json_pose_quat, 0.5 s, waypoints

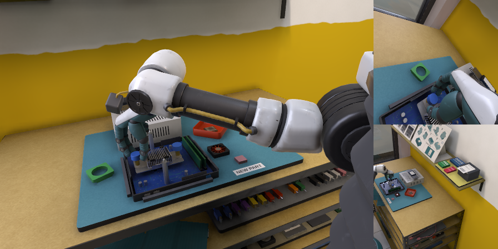R 499 -297 70, 0 -1 -100, 93 -36 0, 30, tips 15 24 125, 23 69 125, 7 69 126, -10 40 66, -22 39 59. Base. Camera 233 118 356, 28 -86 -42, -96 -27 -7
{"arm": {"position": [0.499, -0.297, 0.070], "rotation": [0.003, 0.824, 0.567, -0.003], "gripper": 0.030, "thumb": [0.015, 0.024, 0.125], "index": [0.023, 0.069, 0.125], "middle": [0.007, 0.069, 0.126], "ring": [-0.010, 0.040, 0.066], "little": [-0.022, 0.039, 0.059]}, "base": [0.000, 0.000, 0.000]}

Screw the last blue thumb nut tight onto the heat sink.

{"arm": {"position": [0.499, -0.296, 0.070], "rotation": [-0.001, 0.421, 0.907, -0.001], "gripper": 0.029, "little": [-0.022, 0.040, 0.059]}}
